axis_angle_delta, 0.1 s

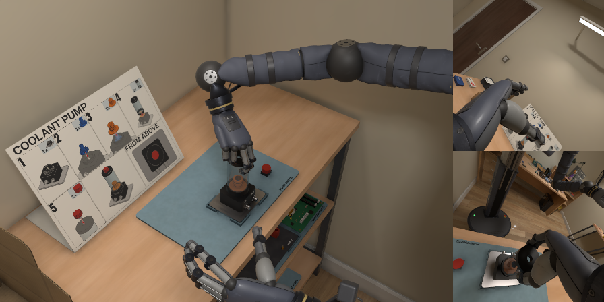R 593 -197 1010, 0 -1 -100, -69 73 0, 49, tips 15 12 124, 24 76 125, 6 75 125, -10 40 63, -21 39 57. L 532 208 1226, 60 -79 12, -77 -61 -19, 96, tips 15 12 123, 21 -106 124, 4 -106 125, -13 -107 122, -28 -104 102. Camera 426 673 1860, 16 -72 -68, -97 -23 0

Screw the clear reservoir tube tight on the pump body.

right position: 0.1 0.0 0.0; rotation: 0.01 -0.02 -1.00 27.1; gripper: 3.4; thumb: 0.1 2.2 -0.3; index: -0.1 -1.4 -0.2; middle: -0.1 -1.3 -0.3; ring: 0.0 0.0 -0.2; little: 0.1 0.0 -0.2
left position: 0.0 -0.1 0.0; rotation: 0.93 -0.30 0.22 0.1
